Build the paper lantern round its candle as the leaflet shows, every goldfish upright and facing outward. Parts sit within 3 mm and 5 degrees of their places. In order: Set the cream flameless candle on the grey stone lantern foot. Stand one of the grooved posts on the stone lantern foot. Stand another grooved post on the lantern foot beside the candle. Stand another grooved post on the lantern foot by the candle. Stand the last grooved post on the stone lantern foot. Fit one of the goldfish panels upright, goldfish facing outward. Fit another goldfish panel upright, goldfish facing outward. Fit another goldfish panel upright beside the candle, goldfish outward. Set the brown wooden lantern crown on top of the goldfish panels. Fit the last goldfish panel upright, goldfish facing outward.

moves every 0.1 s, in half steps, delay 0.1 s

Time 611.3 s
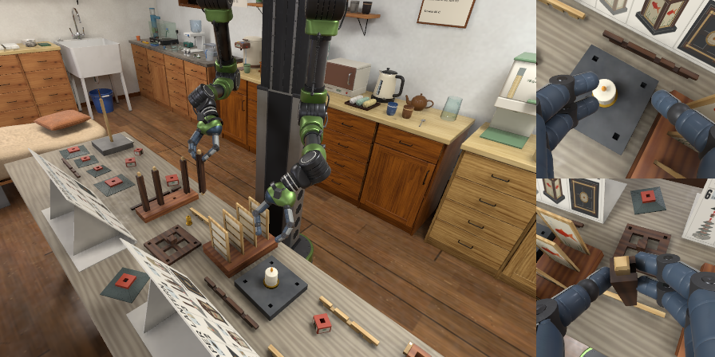C533 R447631481477566429405500530016t500483645i512515646m488515646e457599611 L503653414472575440408497539040t500529645i512471646m488472647e546605526

R501488502500498500500 L402478597494522502500t500499500i500501500m500502500
R501466502500494500500 L430482620494524502500t500495499i500504499m500504499
R507436496500488500500 L462484635494522502500t500500501i500501500m500501500
R521408485500478500500 L486486645494522502500t500497499i500503499m500503499
R541400464500470500500 L503488647497522503500t500500501i500501500m500501500
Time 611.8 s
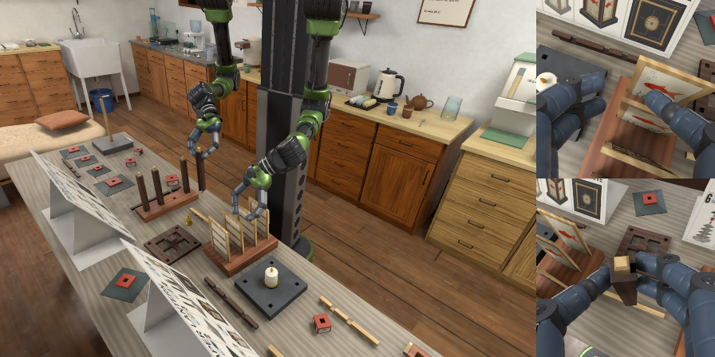C533 R447627481479566428404500528016t500483645i512515646m488515646e458599610 L487649431464573442414499551032t500525645i512475646m488476646e551603536

R565412440500462500500 L510490648497522503500m500499500
R586440419500458500500 L512492647497522503500t500501501i500500501
R598468405500458500500 L512492647496520501500
R606488401500458500500 L513496645496520501500
R609498398500460500500 L512504641496520501500
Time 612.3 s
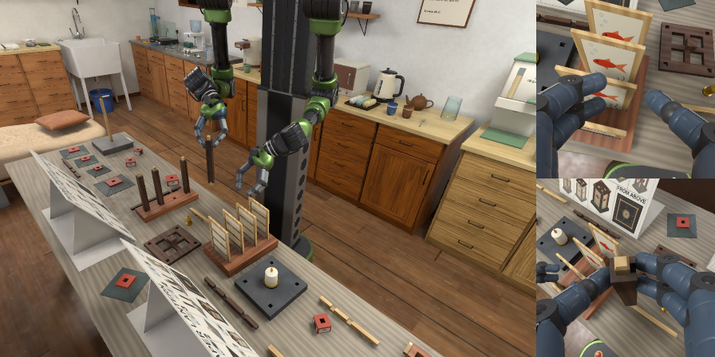C533 R459612469496566425400500505016t500483645i512515646m488515646e453604593 L488647460455571445422499563032t500525646i512476647m488476646e562595557

R611500399500460500500 L511520618496518501500
R611502397500460500500 L508538581496514501500
R611504397499458498500 L505542544498510501500
R610504395501458498500
R608508396501458498500 L500516506
